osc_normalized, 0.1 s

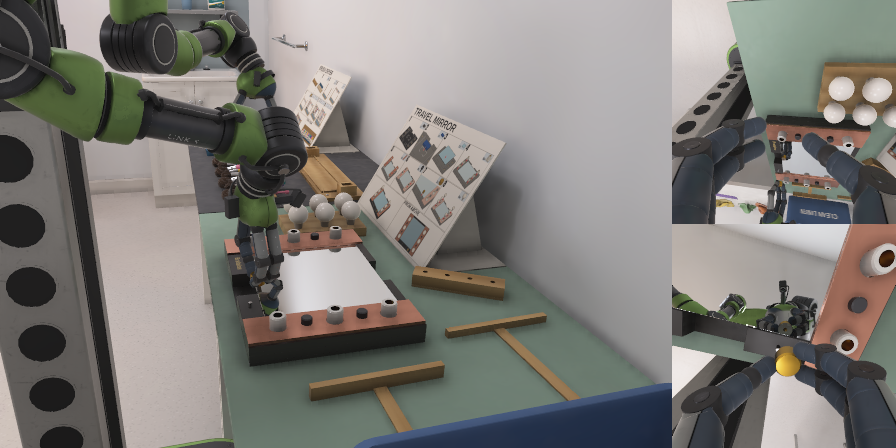R 198 -108 101, 0 -1 -100, 33 -94 1, 14, tips 0 -15 145, 12 17 146, -12 16 146. L 263 358 219, -15 -40 -91, 98 -14 -10, 33, tips 0 25 145, 12 -24 147, -12 -24 146. Base. Camera 90 -908 505, 27 89 -37, 96 -28 3

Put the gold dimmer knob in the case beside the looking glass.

[-0.004, 0.001, -0.002, 0.002, 0.000, 0.008, 0.99, 0.000, 0.000, 0.000, 0.000, 0.000, 0.000, 0.000, 0.000, 0.000, 0.000, 0.000, 0.000, 0.000, 0.000, 0.000, 0.49, 0.000, 0.000, 0.000, 0.000, 0.000, 0.000, 0.000, 0.000, 0.000, 0.000, 0.000, 0.000]
